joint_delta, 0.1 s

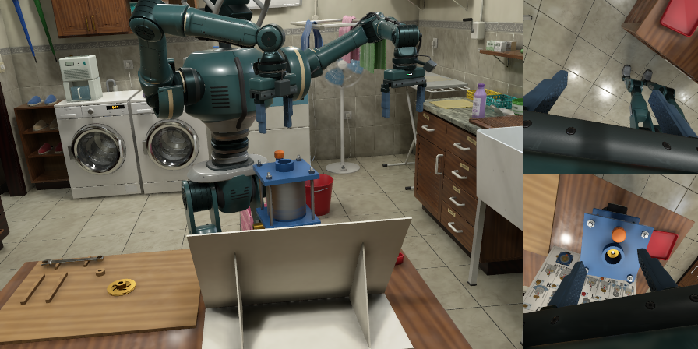R joints 133 10 -122 86 -44 76 43, 450 -27 1198, -1 0 -100, -25 97 0, 70. L joints -18 116 22 105 114 -85 23, 395 406 1168, 0 0 -100, 0 -100 0, 110. Torso joints 487. Base. Camera 1488 -484 1463, -88 35 -33, 39 92 -6

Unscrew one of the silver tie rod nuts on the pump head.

R509466456461540485708500 B500500500
